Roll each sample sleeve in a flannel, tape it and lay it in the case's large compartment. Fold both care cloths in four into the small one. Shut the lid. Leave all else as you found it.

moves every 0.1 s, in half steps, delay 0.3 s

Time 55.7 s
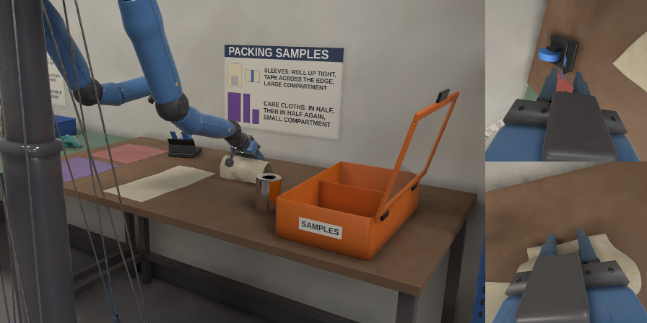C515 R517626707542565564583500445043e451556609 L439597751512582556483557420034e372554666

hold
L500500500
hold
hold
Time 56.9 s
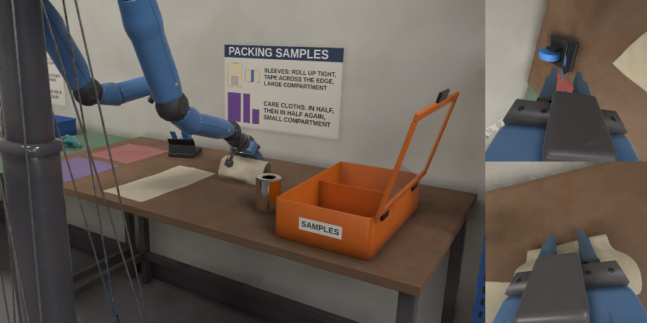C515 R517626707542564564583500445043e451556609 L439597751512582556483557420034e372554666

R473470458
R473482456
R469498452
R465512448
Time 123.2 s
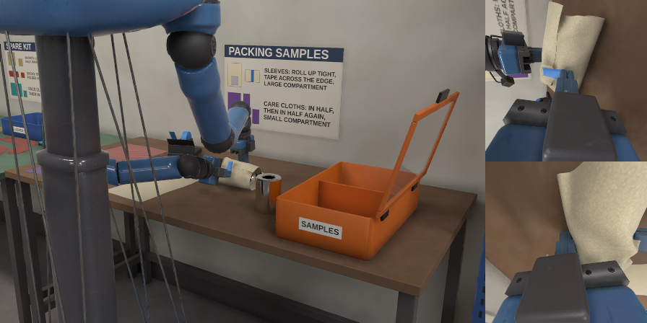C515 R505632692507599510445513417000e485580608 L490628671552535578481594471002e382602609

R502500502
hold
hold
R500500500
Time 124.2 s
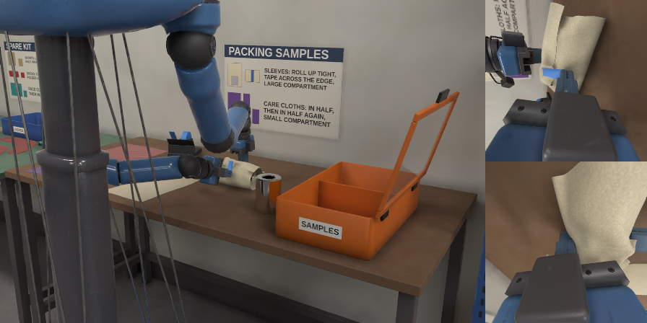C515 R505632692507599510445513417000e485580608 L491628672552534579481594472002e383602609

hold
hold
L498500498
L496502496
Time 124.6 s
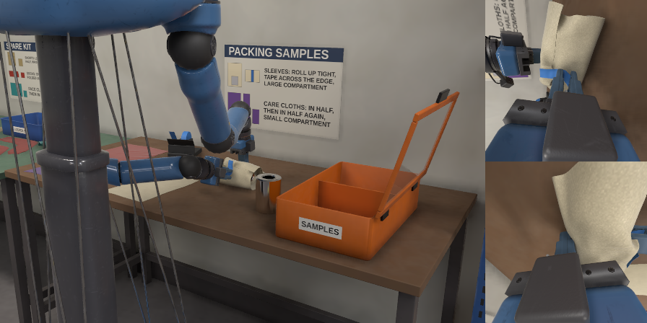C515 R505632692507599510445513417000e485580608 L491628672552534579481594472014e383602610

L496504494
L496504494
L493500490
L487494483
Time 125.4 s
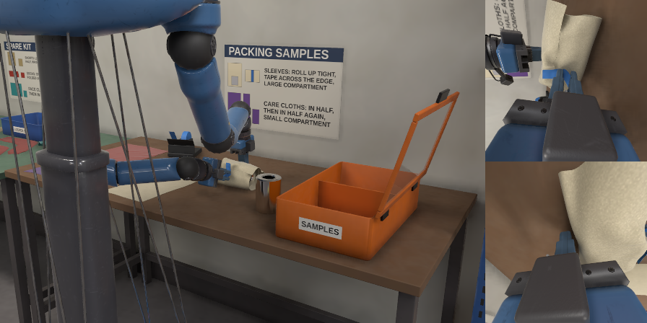C515 R505632692507599510445513417000e485580608 L489629669551534579481594471013e380602609

L440450524473500518500
L445452521473500518500
L467472512483500511500
L490490503
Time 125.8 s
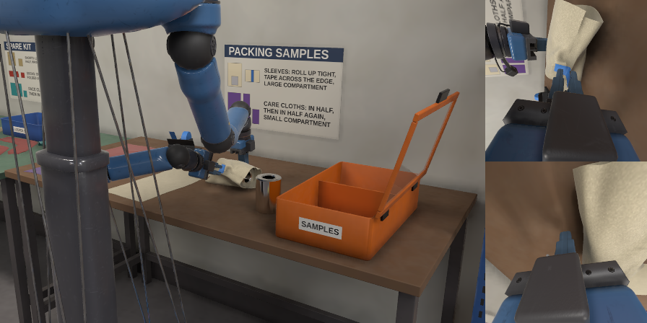C515 R505632692507599510445513417000e485580608 L480622667549544575476590463014e373602608

hold
L500500500
hold
hold
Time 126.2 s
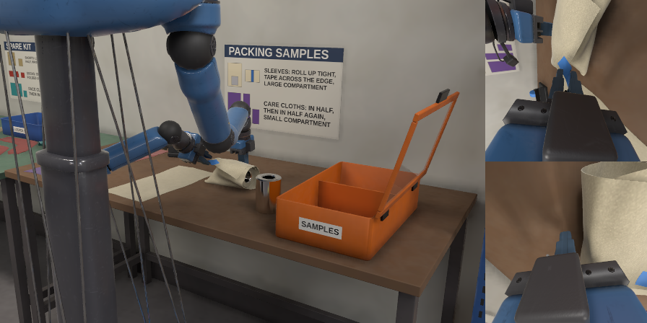C515 R505632692507599510445513417000e485580608 L472615670545558568468582452014e372601606

hold
L500500500
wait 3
R498460498 L517502485504500498500
R496424496502500498500 L536504468506500496500
R491418485504500496500 L543512461510500493500
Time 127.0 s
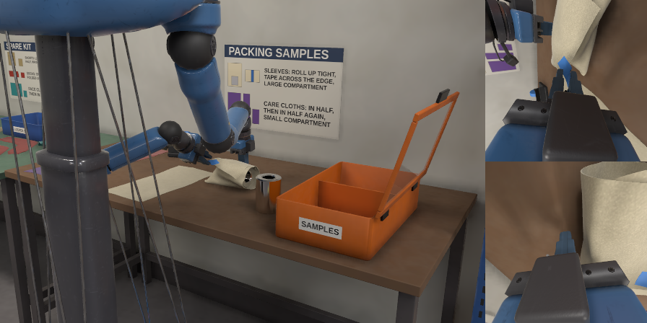C515 R505632692507599510445513417000e485580608 L473615670545558568469582452014e372601606

R482432471504500498500 L540522464515502491500
R467458450 L532532476513502491500
R454484433 L521540489510500493500
R451504427 L512536501510500493500
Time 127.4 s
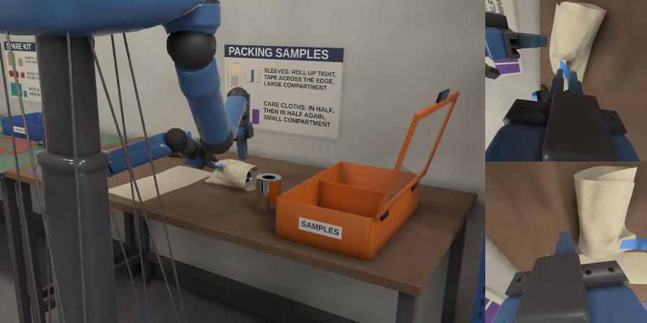C515 R504617690509599513446515418000e484581607 L480618663547551572472586457014e375602608

R452516429 L507528508508500495500
R460528441 L505522510506500494500
R471534456496500502500 L503514508506500494500
R484524475 L502508504
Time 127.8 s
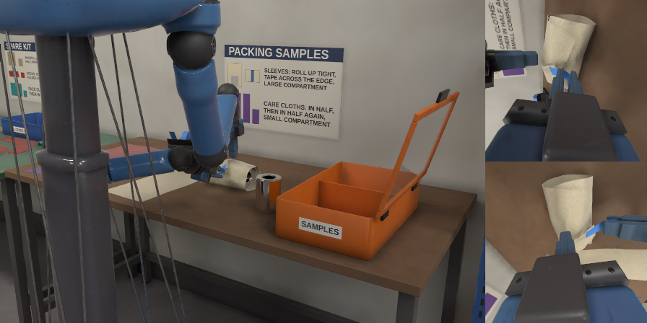C515 R494615676509599514446516418000e480588597 L484625662550542576477591465014e376602609

hold
hold
hold
R500500500
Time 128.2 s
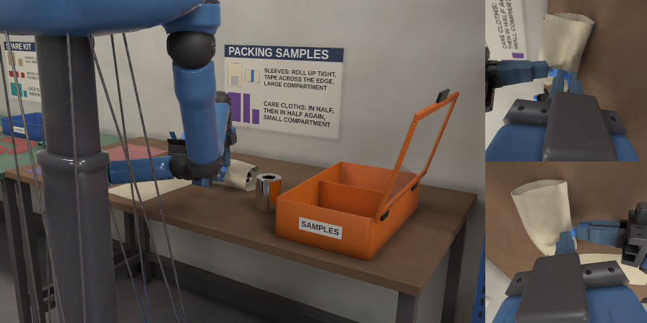C515 R489620668508599512445514417000e477594588 L485628663551538577480593468014e376602609

hold
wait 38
R502504506 L498500502
R501508512 L498498504
R503506512 L496496504
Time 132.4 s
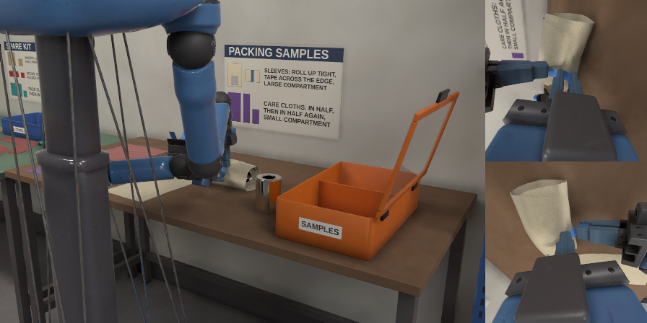C515 R489620668508599512445514417000e477594588 L485628663551538577479593468014e376602609

R505504510 L496496504
R509500513 L501490508504500498500
R511496517 L507484512506500496500
R515494521 L511480517506500496500
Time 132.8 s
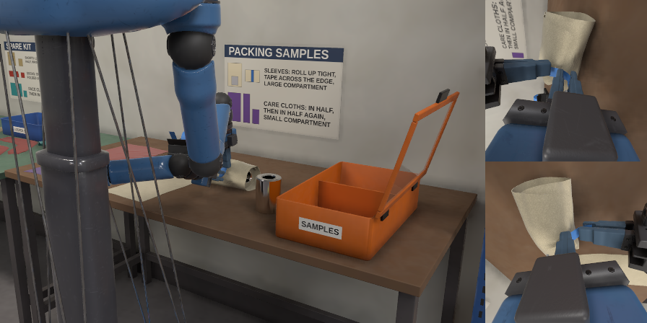C515 R489621670508599512445514417000e477593589 L484628664551538577479593468014e375602609

R516494525 L511478517506500494500
R516494525 L513478519508500495500
R516496525 L513478521508500497500
R518496527 L513480521506500496500
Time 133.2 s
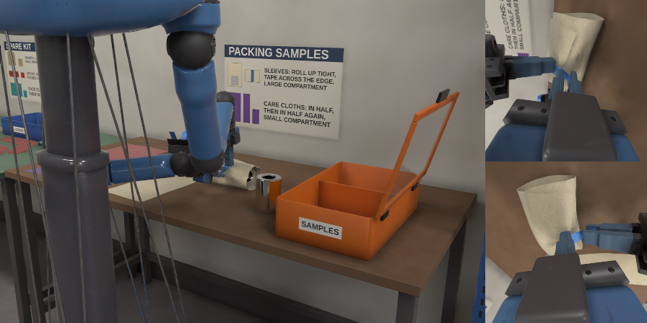C515 R492620674508599512445514417000e478591593 L486624667552533579482594472013e376602609

R518498527 L515482521506500494500
R518498527 L517484523506500494500
R518500527 L516488525506500496500
R518500527 L516492525
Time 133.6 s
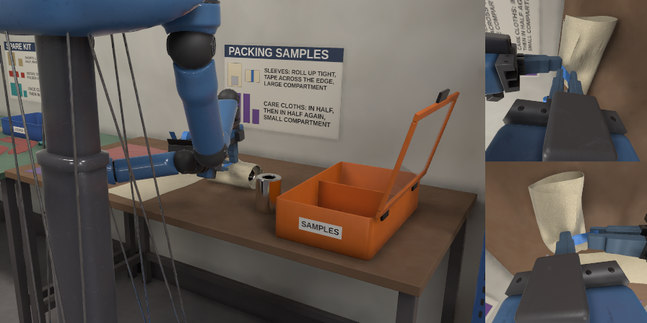C515 R496619680508599512445514417000e480588598 L489620671553527580485596477013e379602609

R518500527 L516496525
R518502527 L516498525
R516502527 L516500525
R516504525 L516500525
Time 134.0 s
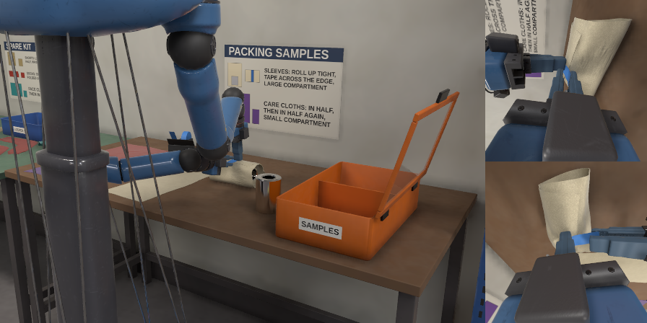C515 R500619686508599511445514417000e482584603 L493617677554523581488597481013e383602610

R517506523 L514502525
R509506515 L509500515
hold
hold
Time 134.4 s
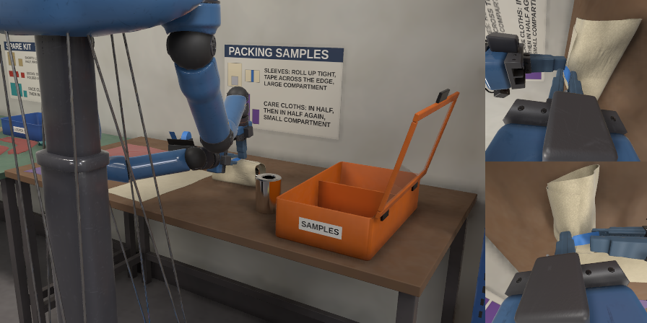C515 R504619691508599512445514417000e484580608 L496617683554523581487597481014e388602611

hold
L500498500
hold
R500504500 L500500500500500500494
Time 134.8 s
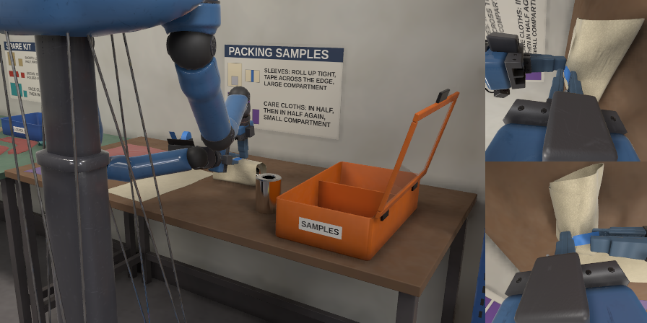C515 R505619693508599512445514417000e485579610 L497617684554523581487597481013e390602612

R498498500 L498506498502500498500
R494492496 L498510498504500498500
R479492483498502500500 L498506498504500496500
R466496470498502502500 L498502498506500494500
R475502476498500502500
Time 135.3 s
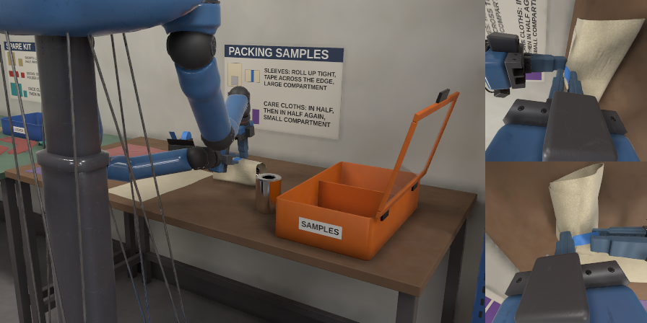C515 R505618693508599512445514417000e485578610 L497618684554522581488598482011e390602612

R492508494
R500510502
R502508502
R506504506 L504500504
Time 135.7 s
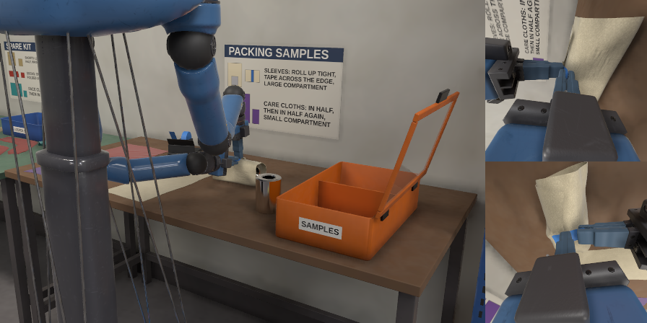C515 R500618688507599510445513418000e482581607 L497619684554518582490598485005e389602611

R509500513 L507498508
R511502515 L507498512
R511502517 L509500515
R513502517 L511500517
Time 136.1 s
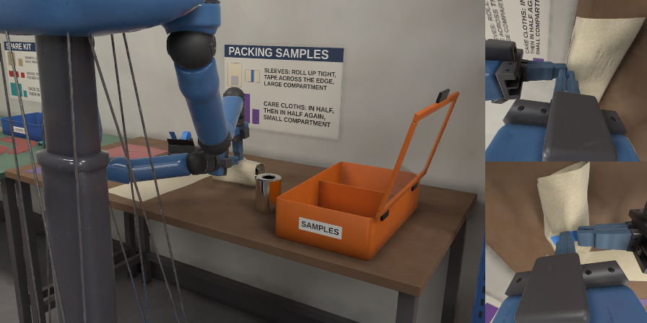C515 R500619689507599510445512418000e483581607 L497618684554517582491598485005e390602612

R513502519 L511502517
R511502519 L509502517
R511502517 L509500515
L505500510
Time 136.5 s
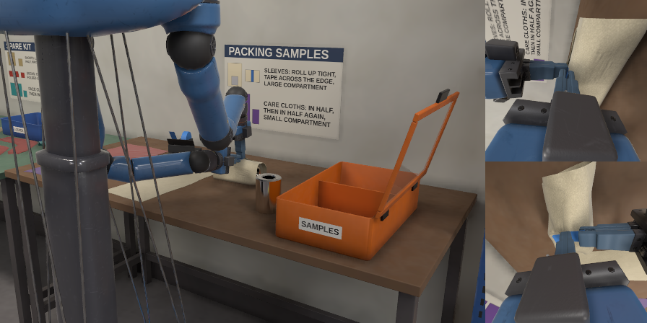C515 R502619692507599510445512418000e484578610 L499617687554517582491599485004e392601613

hold
hold
hold
hold
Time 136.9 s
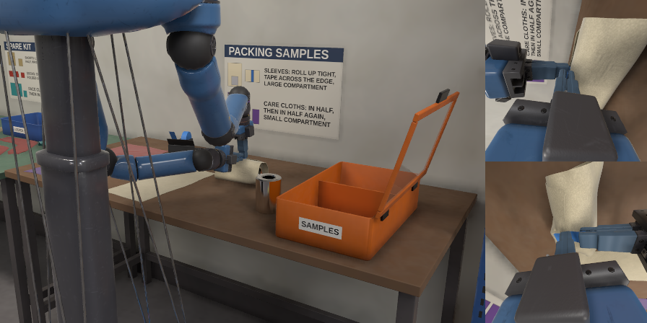C515 R504619695507599510445512418000e485576613 L501617690554517582491599485004e395601614

R500504500 L498502500
R500506500 L498502498
L496502496
R500506500 L496502496500500502509
L496498496
R500506500 L496496494
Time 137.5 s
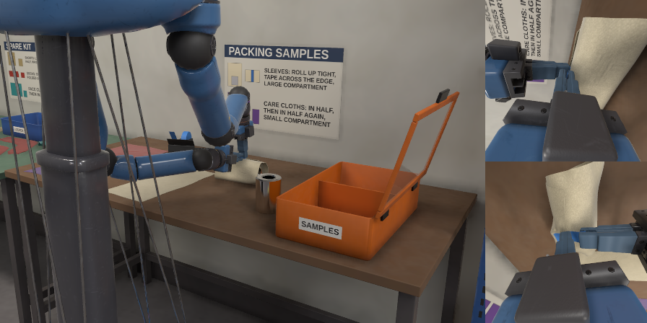C515 R504619695507599510445512418000e485576612 L501617690554517582491598485005e394601614

L495498492496500502500
L495502490494500504500
L495508490494500504500
L493512490492500505500
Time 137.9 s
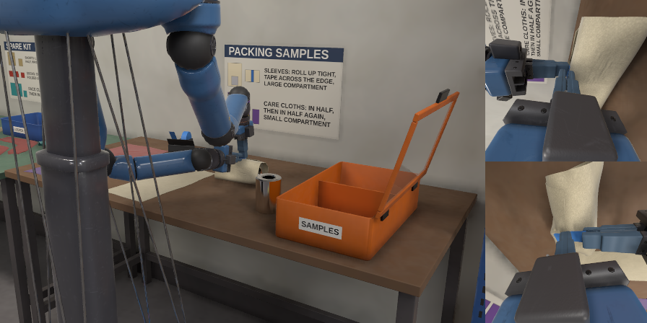C515 R504619695507599510445512418000e485576612 L500617688554518582490598485012e393601613

L493512490490500505500
L493512490490500507500
L493514490490500507500
L493514488490500507500
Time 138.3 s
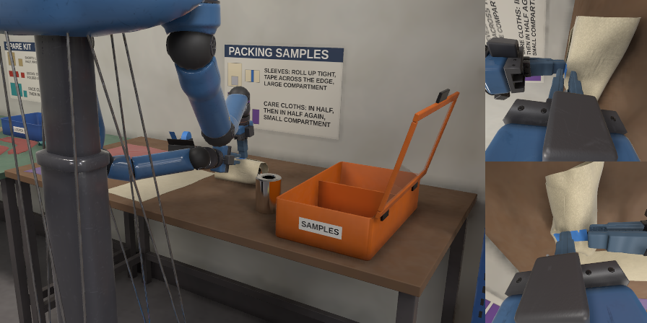C515 R504619695507599510445512418000e485576612 L499618686553524581487597480014e392602613

L491512487490500507500
L491508487492500505500
hold
L498502498
